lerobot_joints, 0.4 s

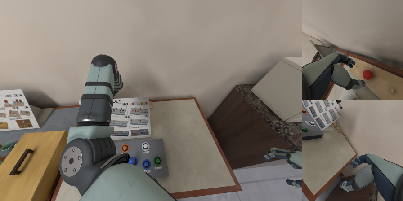R joints 146 78 63 126 67 -24 -81, 392 -257 1133, 0 0 -100, 65 76 0, 53, tips 13 6 105, 20 72 105, 5 72 105, -8 34 55. L joints 119 35 -23 88 30 -10 60, 349 628 896, 0 0 -100, 33 -94 0, 50, tips 13 -8 105, 20 -71 106, 5 -71 106, -8 -34 55. Torso joints 789. Base. Head 36 49. Camera 117 46 1519, 53 38 -76, 59 -81 0
{"right_j1.pos": 146.1, "right_j2.pos": 78.2, "right_j3.pos": 63.0, "right_j4.pos": 126.3, "right_j5.pos": 66.8, "right_j6.pos": -24.3, "right_j7.pos": -80.6, "right_grip.pos": 66, "right_thumb_x.pos": 12.7, "right_thumb_y.pos": 6.0, "right_thumb_z.pos": 104.5, "right_index_x.pos": 20.0, "right_index_y.pos": 71.7, "right_index_z.pos": 105.3, "right_middle_x.pos": 5.3, "right_middle_y.pos": 71.9, "right_middle_z.pos": 105.2, "right_ring_x.pos": -8.2, "right_ring_y.pos": 33.7, "right_ring_z.pos": 55.1, "left_j1.pos": 119.1, "left_j2.pos": 35.0, "left_j3.pos": -23.0, "left_j4.pos": 87.6, "left_j5.pos": 29.6, "left_j6.pos": -9.8, "left_j7.pos": 59.9, "left_grip.pos": 62, "left_thumb_x.pos": 12.8, "left_thumb_y.pos": -7.9, "left_thumb_z.pos": 104.6, "left_index_x.pos": 19.8, "left_index_y.pos": -71.1, "left_index_z.pos": 105.5, "left_middle_x.pos": 5.4, "left_middle_y.pos": -70.5, "left_middle_z.pos": 105.6, "left_ring_x.pos": -8.4, "left_ring_y.pos": -33.8, "left_ring_z.pos": 55.5, "t1.pos": 789.1, "forward.pos": 0.0, "left.pos": 0.0, "turn_left.pos": 0.0, "pan.pos": 36.1, "tilt.pos": 49.2}

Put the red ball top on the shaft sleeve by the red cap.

{"right_j1.pos": 146.2, "right_j2.pos": 78.3, "right_j3.pos": 63.0, "right_j4.pos": 126.4, "right_j5.pos": 66.8, "right_j6.pos": -24.3, "right_j7.pos": -80.6, "right_grip.pos": 66, "right_thumb_x.pos": 12.6, "right_thumb_y.pos": 6.1, "right_thumb_z.pos": 104.5, "right_index_x.pos": 20.0, "right_index_y.pos": 71.9, "right_index_z.pos": 105.3, "right_middle_x.pos": 5.2, "right_middle_y.pos": 72.1, "right_middle_z.pos": 105.3, "right_ring_x.pos": -8.2, "right_ring_y.pos": 33.7, "right_ring_z.pos": 54.8, "left_j1.pos": 110.5, "left_j2.pos": 36.7, "left_j3.pos": -18.8, "left_j4.pos": 80.9, "left_j5.pos": 29.9, "left_j6.pos": -11.7, "left_j7.pos": 63.3, "left_grip.pos": 63, "left_thumb_x.pos": 12.1, "left_thumb_y.pos": -7.2, "left_thumb_z.pos": 104.6, "left_index_x.pos": 19.8, "left_index_y.pos": -70.9, "left_index_z.pos": 105.5, "left_middle_x.pos": 5.4, "left_middle_y.pos": -70.7, "left_middle_z.pos": 105.7, "left_ring_x.pos": -8.3, "left_ring_y.pos": -33.9, "left_ring_z.pos": 55.1, "t1.pos": 789.1, "forward.pos": -0.1, "left.pos": -0.1, "turn_left.pos": 0.0, "pan.pos": 36.1, "tilt.pos": 49.2}
